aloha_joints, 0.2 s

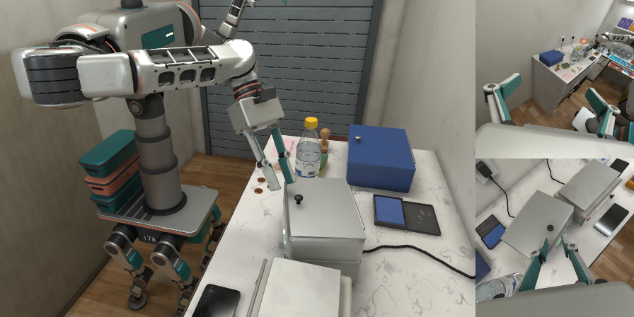R joints 111 58 -110 109 -149 103 56, 623 -447 1083, 46 -38 -80, -59 -80 4, 33. L joints 16 63 49 106 -105 127 -66, 393 490 1318, 56 -74 -39, -79 -61 1, 144. Torso joints 333. Camera 718 -1023 1481, -27 82 -51, 96 29 -3
[0.275, 1.105, 0.862, 1.848, -1.824, 2.210, -1.150, 1.00, 1.934, 1.007, -1.911, 1.905, -2.605, 1.793, 0.978, 0.23, 0.333]

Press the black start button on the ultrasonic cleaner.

[0.275, 1.104, 0.862, 1.849, -1.825, 2.209, -1.149, 1.00, 1.969, 1.148, -1.952, 2.039, -2.633, 1.731, 0.808, 0.00, 0.333]
